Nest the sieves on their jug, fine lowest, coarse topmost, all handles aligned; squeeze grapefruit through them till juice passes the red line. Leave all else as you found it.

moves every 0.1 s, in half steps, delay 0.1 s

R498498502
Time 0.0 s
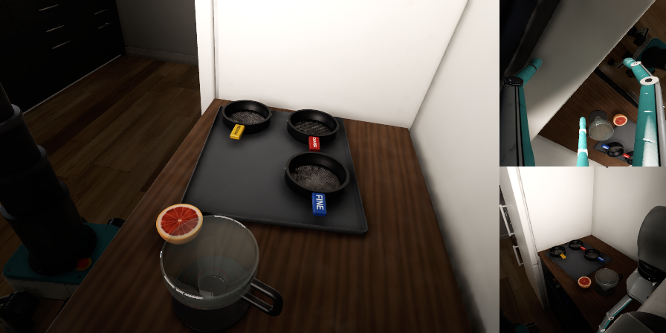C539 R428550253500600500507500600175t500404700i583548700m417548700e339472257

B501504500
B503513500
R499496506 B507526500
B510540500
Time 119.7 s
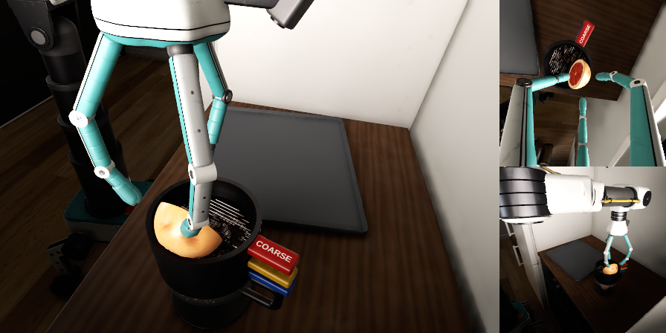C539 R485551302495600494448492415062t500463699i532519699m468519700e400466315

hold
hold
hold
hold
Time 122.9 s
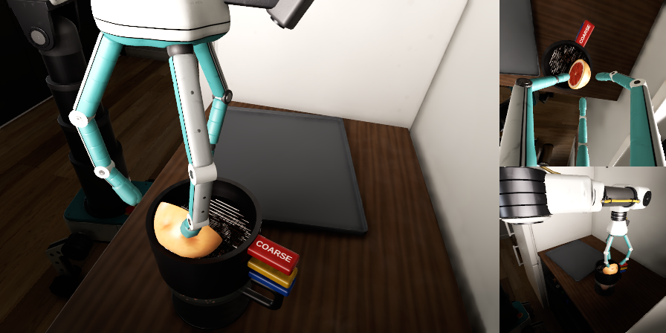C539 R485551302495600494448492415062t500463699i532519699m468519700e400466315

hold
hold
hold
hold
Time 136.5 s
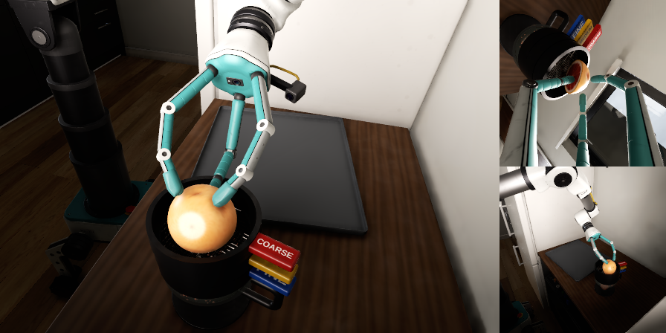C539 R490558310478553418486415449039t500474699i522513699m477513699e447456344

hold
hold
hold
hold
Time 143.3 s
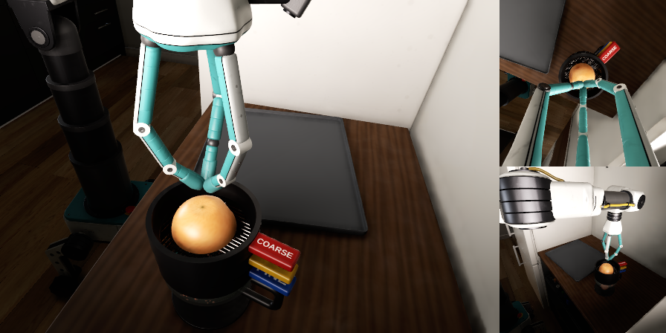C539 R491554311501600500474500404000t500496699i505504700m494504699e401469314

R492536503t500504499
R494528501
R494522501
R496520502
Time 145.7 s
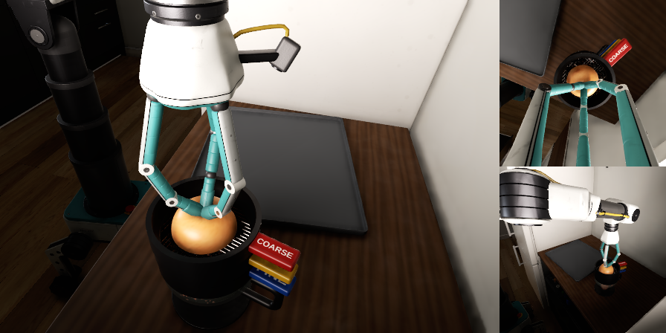C539 R490565312502600499475500403000t500499697i503506697m496505697e404470315

hold
R491560493
R491562493
R489564491
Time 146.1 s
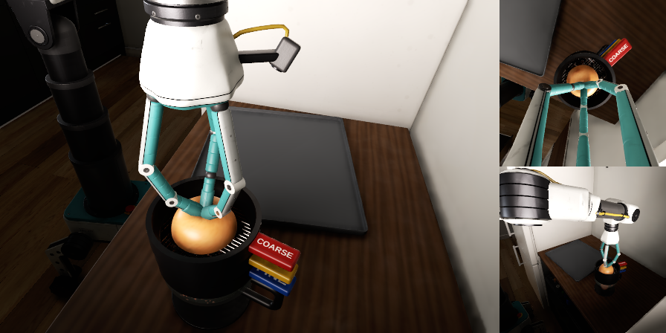C539 R490565312502600499475500403000t500499697i503505697m496505697e404470315

R487564490
R487566490
R485568490
hold
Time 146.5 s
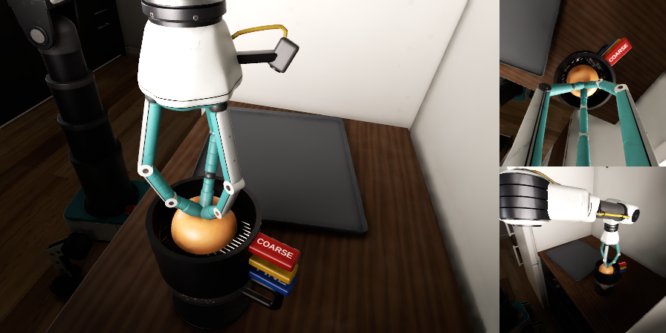C539 R490565312502600499475500403000t500499697i503505697m496505697e404471315

hold
hold
hold
hold
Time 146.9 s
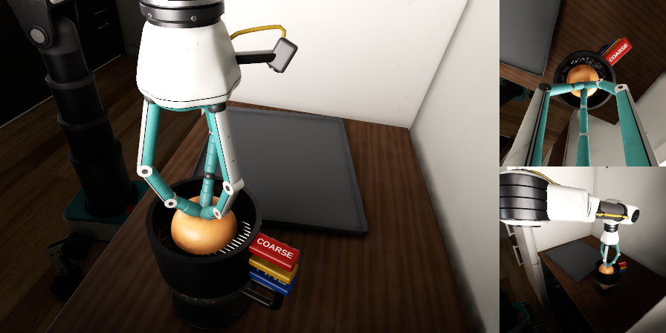C539 R490565312503600499475500403000t500499697i504505697m496505697e403471315

hold
hold
hold
hold
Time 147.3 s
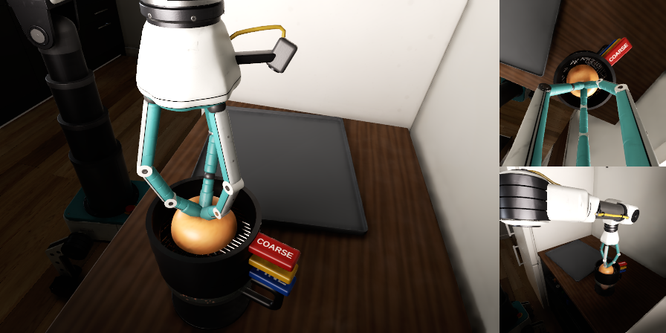C539 R490565312503600499475500403000t500499697i504505697m496505697e403471314

hold
hold
hold
hold
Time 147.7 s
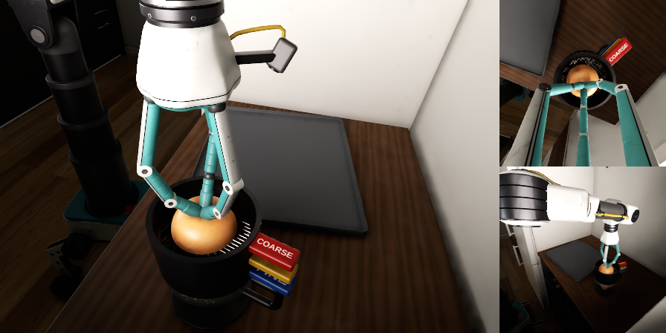C539 R490565312503600499475500403000t500499697i504505697m496505697e403471315

hold
hold
hold
hold
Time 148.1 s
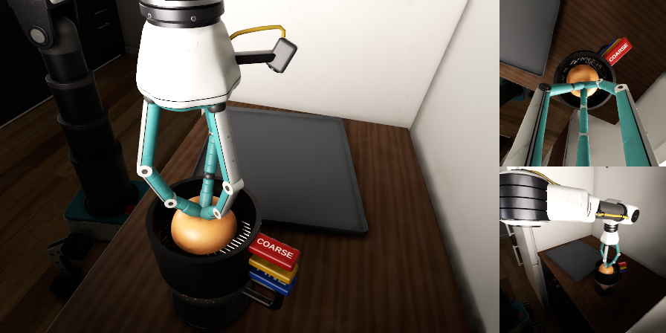C539 R490565312503600499475500403000t500499697i504505697m496505697e403471314

hold
hold
hold
hold
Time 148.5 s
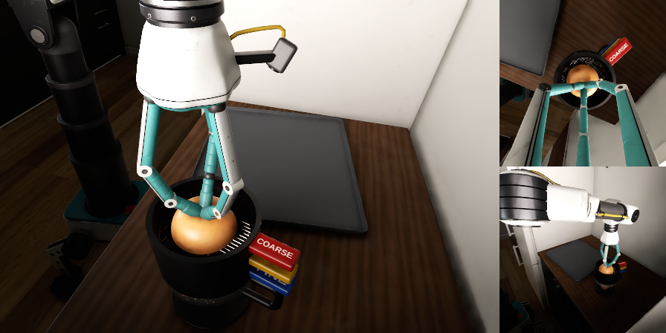C539 R490565312503600499475500403000t500499697i504505697m496505697e403471314

hold
hold
hold
hold
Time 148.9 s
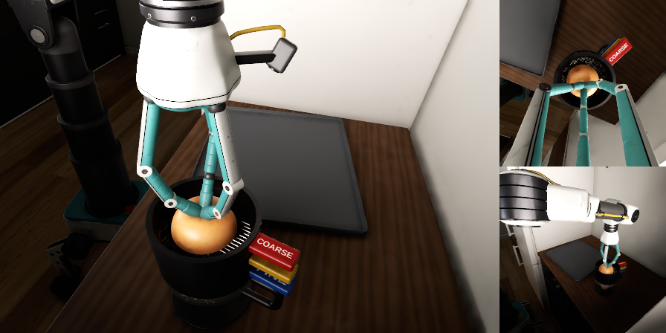C539 R490565312503600499475500403000t500499697i504505697m496505697e403471314

hold
hold
hold
hold
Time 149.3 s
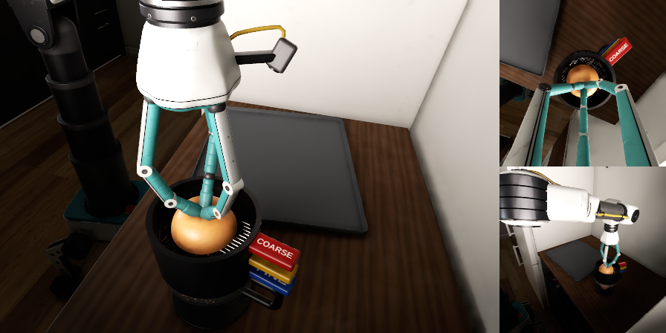C539 R490565312503600499475500403000t500499697i504505697m496505697e403471314

hold
hold
hold
hold
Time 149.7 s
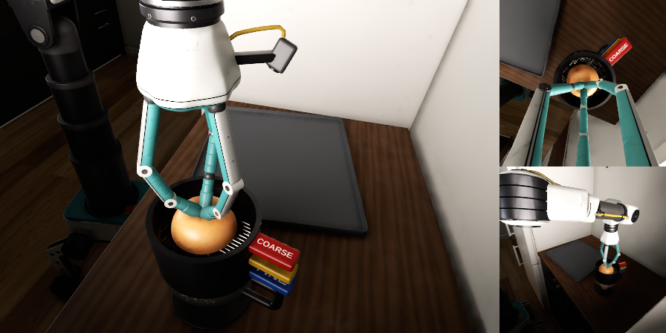C539 R490565312503600499475500403000t500499697i504505697m496505697e403471314

hold
R487560490t500518493i477484490m522484490
R489552491t500509497i487490495m513490495
R489542493t500497501i499497501m501497501
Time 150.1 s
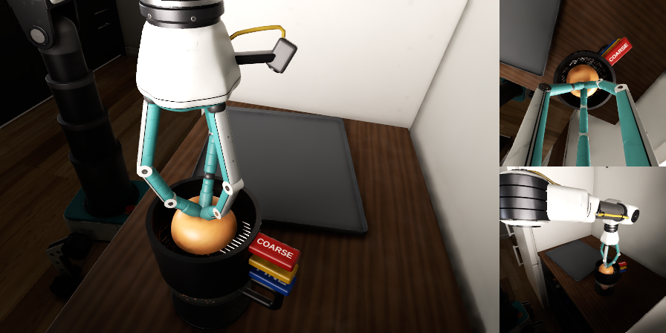C539 R490565312503600499475500403000t500499697i504505697m496505697e403471314

R491532493t500492502i504500502m496500502
R492520497t500492503i505500503m495501503
R494506499t500492503i506501503
R496496502t500498501i501500501m499500501
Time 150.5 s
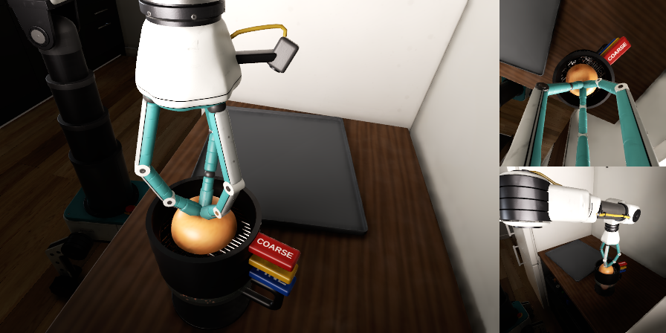C539 R490565311502600500475500403000t500495697i504503697m495503697e403471314

R498486504t500504499i494497498m506497498
R497480506t500509497i489494496m511494496
R499476508
R499478508t500508497m510494496
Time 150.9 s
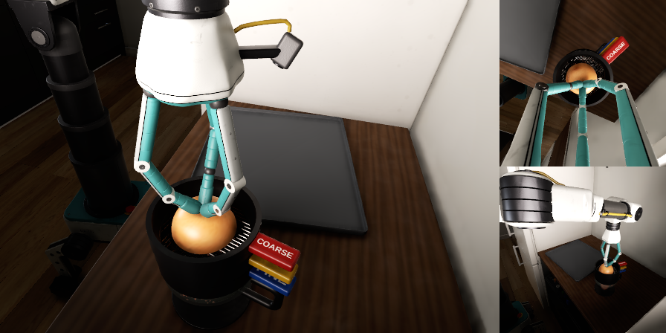C539 R490563311500600500474500403000t500495698i505503697m495503697e402470314

Rt500496502i504502502m497502502
R497490506
hold
hold
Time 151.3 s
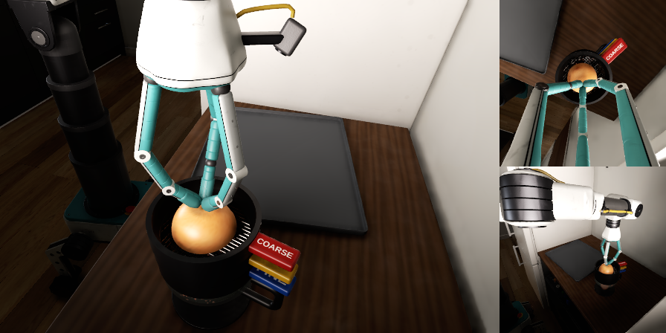C539 R490561311500600500475500403001t500493699i506504699m494503699e402469315

Rt500499500
hold
hold
hold
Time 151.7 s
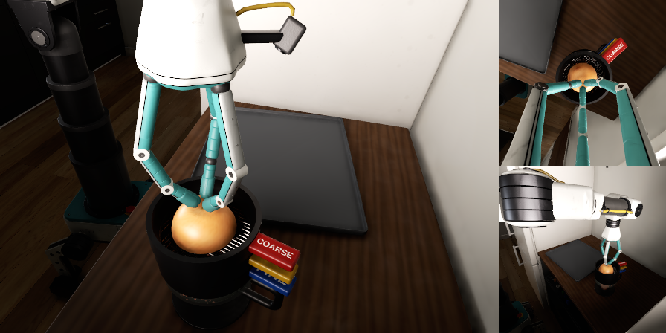C539 R490561312500600500474500403005t500491699i508505699m493504699e402469315

hold
hold
hold
hold
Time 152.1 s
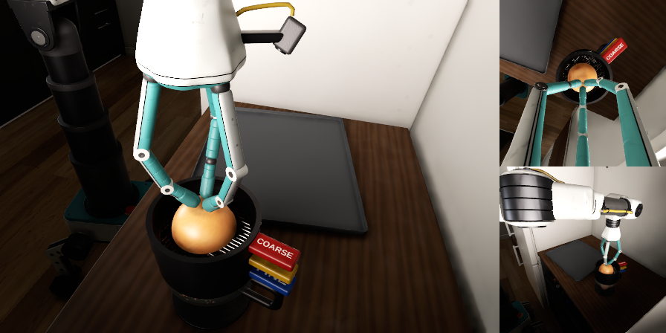C539 R490561312500600500474500403005t500491699i508505699m493504699e402469315

hold
hold
hold
hold
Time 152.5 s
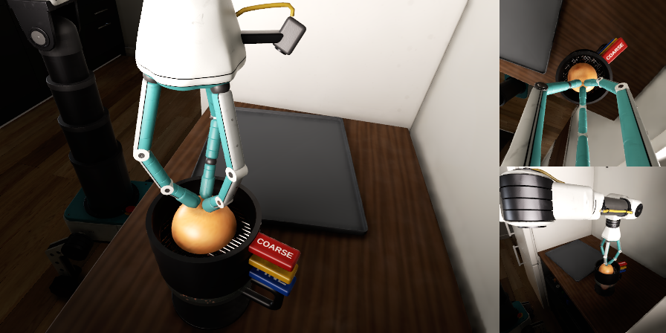C539 R490561311500600500474500403005t500491699i508505699m493504699e402469315

hold
hold
hold
hold
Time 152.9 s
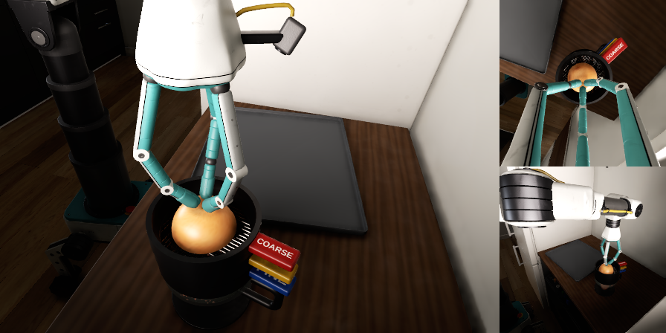C539 R490561311500600500474500403005t500491699i508505699m493504699e402469315

hold
hold
hold
hold
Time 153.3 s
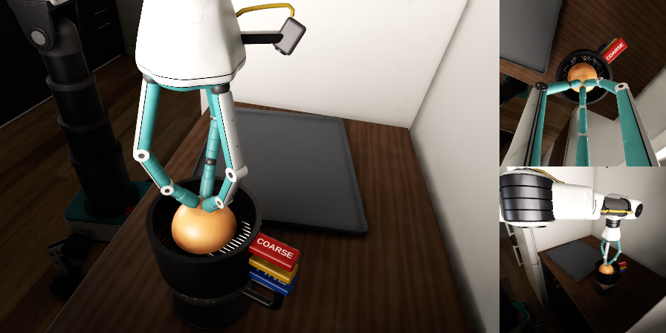C539 R490561311500600500474500403005t500491699i508505699m493504699e402469315

hold
hold
hold
hold
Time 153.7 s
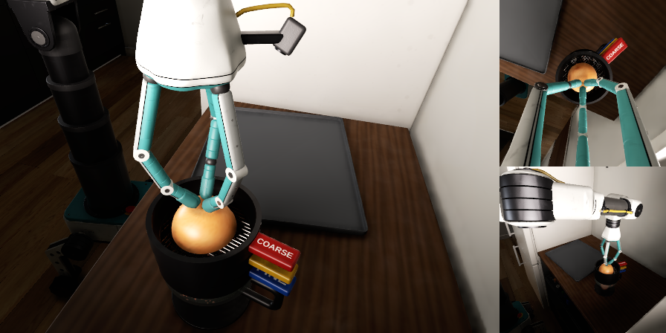C539 R490561311500600500474500403005t500491699i508505699m493504699e402469315

hold
hold
hold
hold
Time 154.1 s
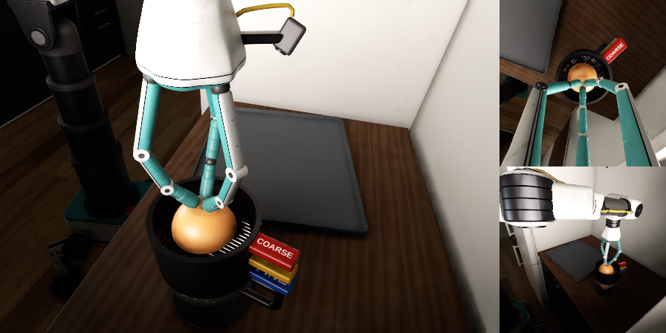C539 R490561311500600500474500403005t500491699i508505699m493504699e402469315

hold
hold
hold
hold
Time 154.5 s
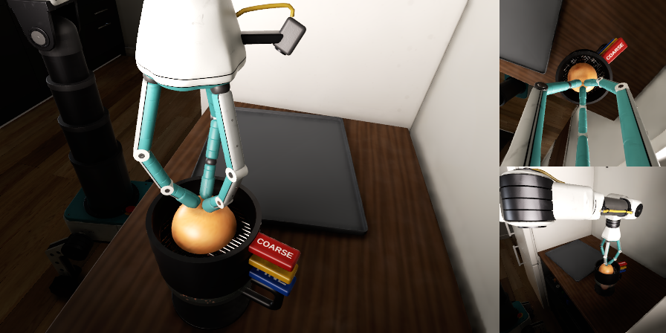C539 R490561311500600500474500403005t500491699i508505699m493504699e402469315

hold
hold
hold
hold
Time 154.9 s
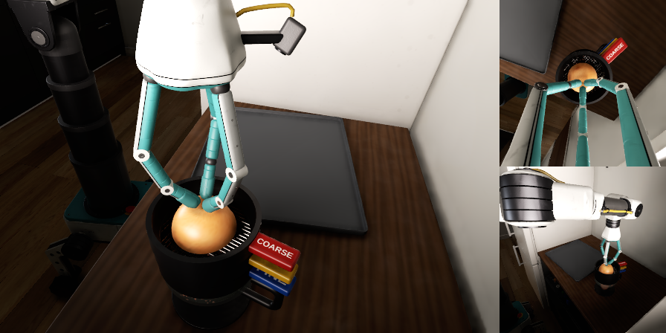C539 R490561311500600500474500403005t500491699i508505699m493504699e402469315

hold
hold
hold
hold
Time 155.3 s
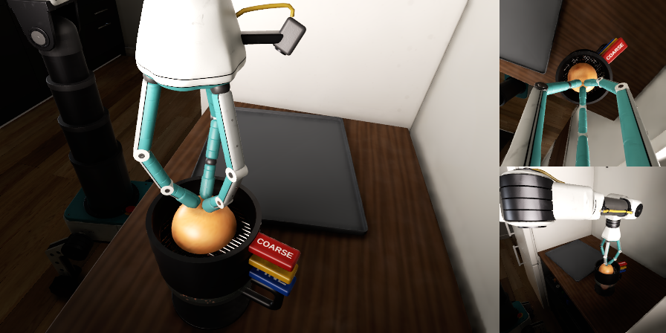C539 R490561311500600500474500403005t500491699i508505699m493504699e402469315

hold
hold
hold
hold
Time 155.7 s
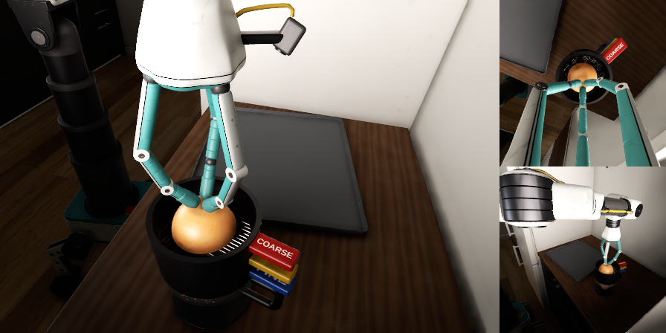C539 R490561311500600500474500403005t500491699i508505699m493504699e402469315

hold
hold
hold
hold
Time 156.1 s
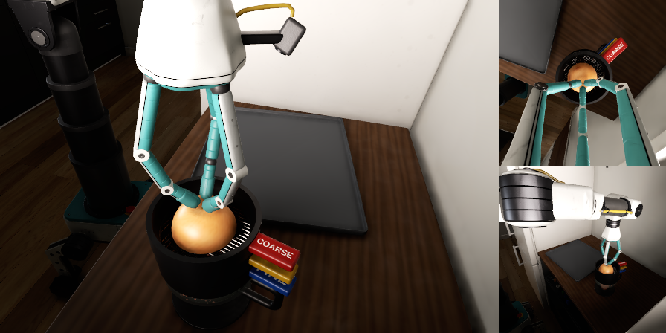C539 R490561311500600500474500403005t500491699i508505699m493504699e402469315

hold
hold
hold
hold
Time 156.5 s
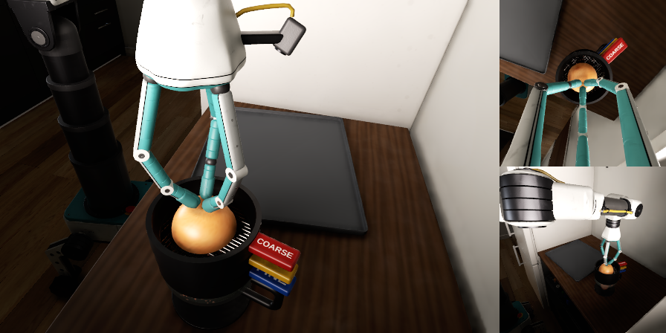C539 R490561311500600500474500403005t500491699i508505699m493504699e402469315

hold
hold
hold
hold
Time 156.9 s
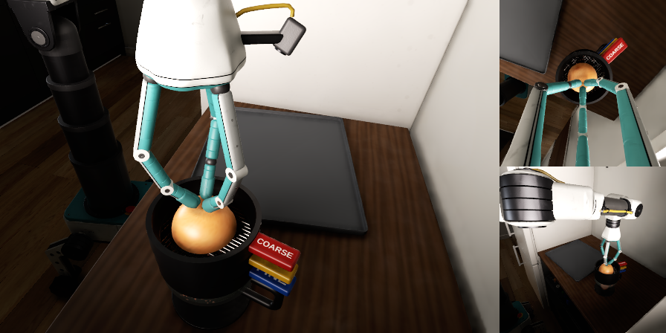C539 R490561311500600500474500403005t500491699i508505699m493504699e402469315

hold
R498486502t500496500i503502500m496502500
R498472502t500491500i508505500m491505500
R498452502t500486500i512507500m487507500
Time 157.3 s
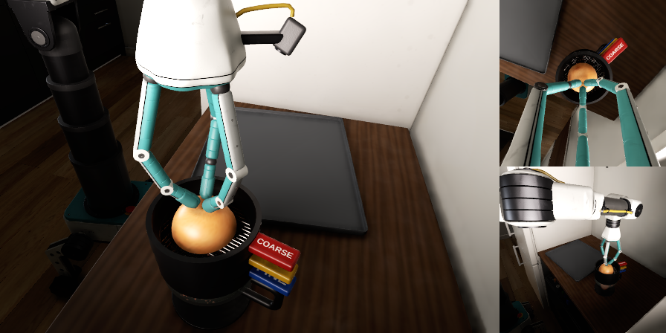C539 R490561311500600500474500403008t500489699i509505700m491505699e402469315

R496440503t500484500i514508500m486508500
R483434506t500484500i515508500m485509500
R465436506500504500500t500489500i511506500
R443450507502518496500
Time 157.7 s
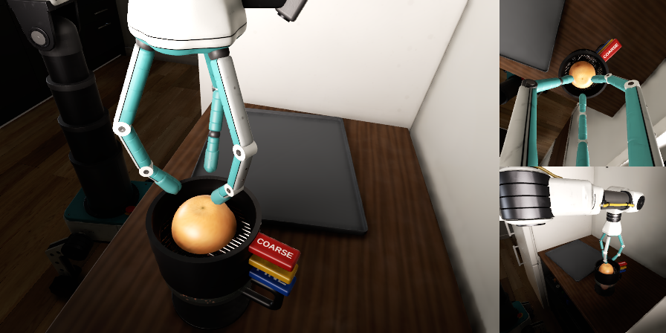C539 R490553311500600500474500403047t500469700i525515700m474515700e400467315

R425466507505532493500
R419482506509550489500
R421490507512560487500
R429496508514568486500
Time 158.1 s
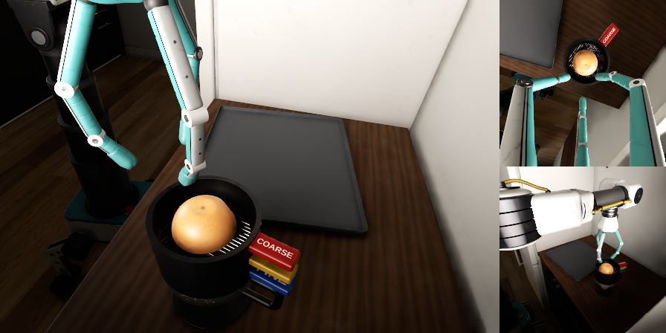C539 R482547312503600501465502406059t500464700i531518700m469518700e387477311

R433498508516570486500e428658511
R439502507518572486500
R443504505520572488500
R449512504524572489500e446596528
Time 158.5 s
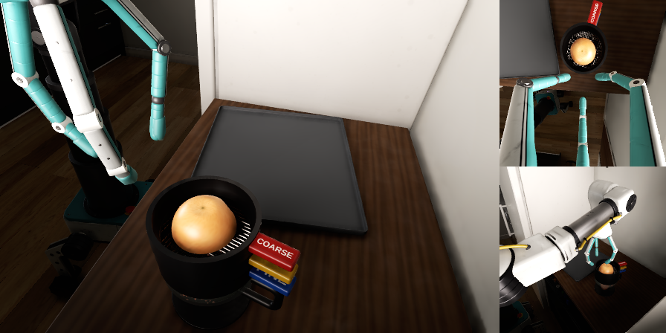C539 R470546313514599507431515429059t500464700i531518700m469518700e375502312

R457518503525572491500e444576528
R466526502525572491500e446570530
R471532503527570491500e452570532
R477538503529570491500
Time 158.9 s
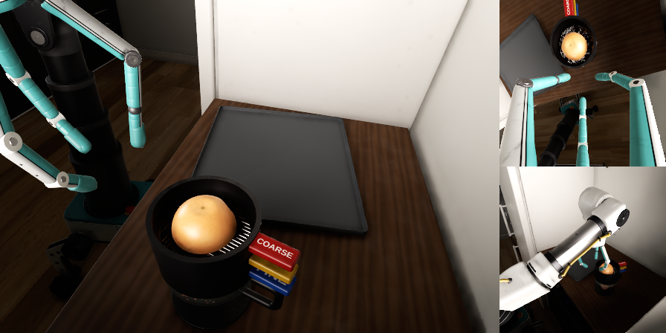C539 R464549314524596512411527463059t500464700i531518700m469518700e366516316

R481544504531568492500
R486544502533568494500
R486546502535568494500
R488546503537566494500
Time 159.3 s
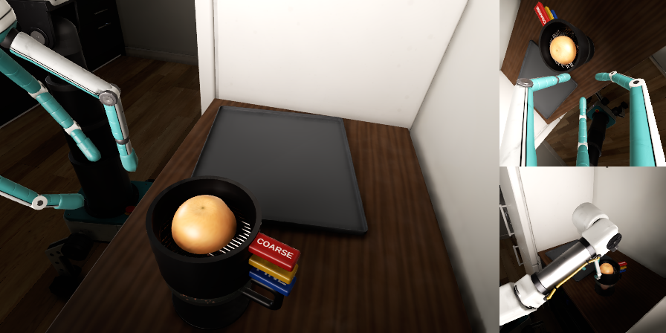C539 R461555314534592517406534504059t500464700i531518700m469518700e359528323

R488548503539566495500
R488548503541564497500
R486550502543564497500
R486550502544562499500
